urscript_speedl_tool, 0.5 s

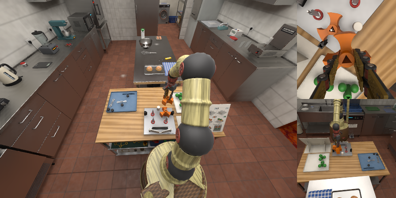R 191 737 619, 1 100 1, -67 0 75, 34. Base. Camera 1792, 0 78 63, 100 0 0

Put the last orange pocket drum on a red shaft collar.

speedl(in_tool([0.220, 0.051, -0.003, 0.00, 0.00, 0.31]), a=5)
rq_move(253)
set_base([0.000, 0.000, 0.000])
